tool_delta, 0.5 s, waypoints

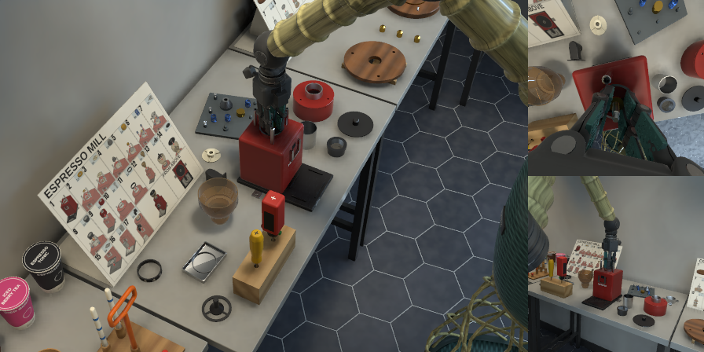R 13 1252 1274, -1 100 1, 84 0 55, 19. Base. Camera 1452, 0 75 66, 100 0 0

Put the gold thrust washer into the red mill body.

R499500498500500501515
